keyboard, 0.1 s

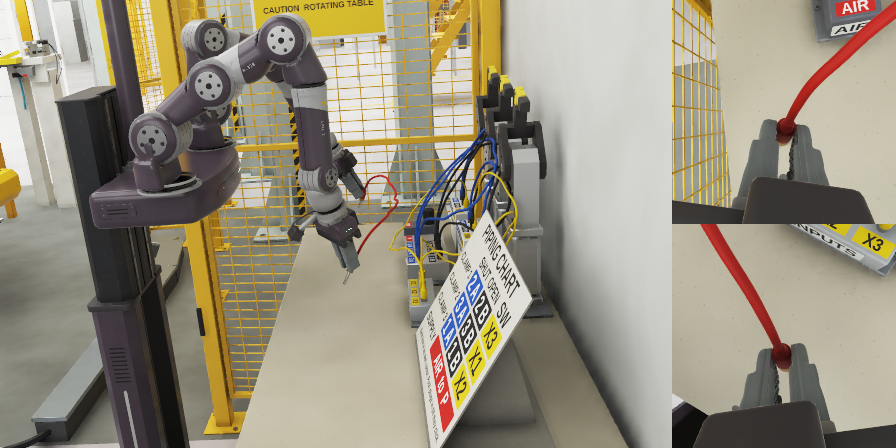R -18 565 1444, 21 94 26, 58 9 -81, 13. L 20 569 2003, 49 87 1, -35 20 -92, 13. Base. Camera 702, -3 31 95, 100 8 0

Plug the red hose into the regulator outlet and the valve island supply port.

R> d12 r5 w15 i3 e2 l1 x13 L> d11 r4 s12 k2 q2 l3 x13
